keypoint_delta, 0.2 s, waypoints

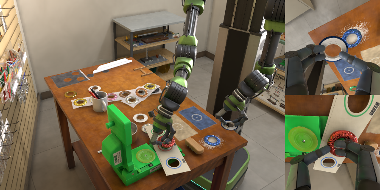R 91 764 841, 4 100 2, 75 -4 66, 10, tips 0 -14 130, 12 13 131, -12 13 131. L 403 748 952, 1 100 0, -100 1 -3, 31, tips 0 24 129, 12 -24 131, -12 -23 131. Base. Camera 827, 1 53 85, 100 -1 0

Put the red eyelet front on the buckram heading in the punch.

R501514503501499502487501489t500503499i500497498m500498499 L500500501514499499485500499t500496498i500504498m500502500 B500501501
